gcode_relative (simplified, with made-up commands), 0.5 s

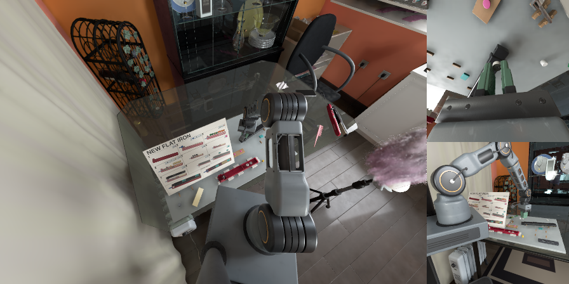R 554 99 89, 0 0 -100, 4 100 0, 14. Base. Head 12 58. Camera 7 181 828, 52 11 -85, 21 -98 0

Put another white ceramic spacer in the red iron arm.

G91 G1 X-122.0 Y-20.2 Z-4.3 A0.2 B-0.3 C-2.4 S13.2
